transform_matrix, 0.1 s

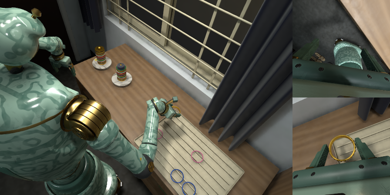R 497 -435 119, 61 -42 -68, -56 -83 0, 70. L 423 279 165, 1 0 -100, 17 -98 0, 110. Base. Camera -132 -501 980, 58 23 -78, 42 -90 5
right matrix: 0.560 -0.565 0.606 0.497 -0.379 -0.825 -0.419 -0.435 0.736 0.004 -0.677 0.119; gripper: 0.070
left matrix: 0.985 0.173 0.009 0.423 0.173 -0.985 0.003 0.279 0.009 -0.001 -1.000 0.165; gripper: 0.110
base: 0.000 0.000 0.000

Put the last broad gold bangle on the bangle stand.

right matrix: 0.607 -0.452 0.654 0.516 -0.305 -0.892 -0.333 -0.382 0.733 0.002 -0.680 0.130; gripper: 0.066
left matrix: 0.985 0.173 0.009 0.423 0.173 -0.985 0.002 0.279 0.009 0.000 -1.000 0.165
